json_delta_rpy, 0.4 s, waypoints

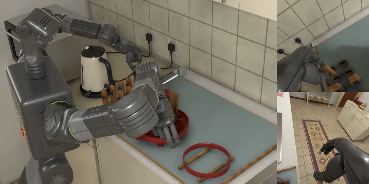R 328 -342 276, 26 -11 -96, -39 -92 0, 59, tips 15 10 125, 23 84 125, 6 83 126, -10 40 66, -22 39 59. L 469 307 170, 5 -17 -98, -97 -26 0, 1, tips 15 -33 124, 16 -55 126, 7 -44 67, -10 -40 59, -21 -40 54. Base. Camera -188 -1380 1186, 31 79 -53, 91 -40 -7

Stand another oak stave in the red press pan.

{"right": {"position": {"x": 0.2, "y": -0.2, "z": -0.1}, "rotation": {"roll": 0.2, "pitch": 0.4, "yaw": -0.1}, "thumb": {"thumb_x": 0.1, "thumb_y": 0.3, "thumb_z": 0.0}, "index": {"index_x": 0.9, "index_y": 0.2, "index_z": 0.0}, "middle": {"middle_x": 0.0, "middle_y": -0.3, "middle_z": 0.0}, "ring": {"ring_x": -0.1, "ring_y": 0.3, "ring_z": -0.9}, "little": {"little_x": 0.6, "little_y": 0.0, "little_z": -0.2}}, "left": {"position": {"x": 0.0, "y": -27.8, "z": 59.8}, "rotation": {"roll": 0.0, "pitch": 0.0, "yaw": -15.9}, "grip": 0.00, "thumb": {"thumb_x": 2.2, "thumb_y": -13.8, "thumb_z": -4.3}, "index": {"index_x": 2.4, "index_y": 14.0, "index_z": -5.4}, "middle": {"middle_x": 0.0, "middle_y": -0.5, "middle_z": -3.2}, "ring": {"ring_x": -0.5, "ring_y": -1.4, "ring_z": -2.7}, "little": {"little_x": 0.1, "little_y": -0.9, "little_z": -1.6}}, "base": {"forward": -0.1, "left": -0.1, "turn_left": 0.0}}
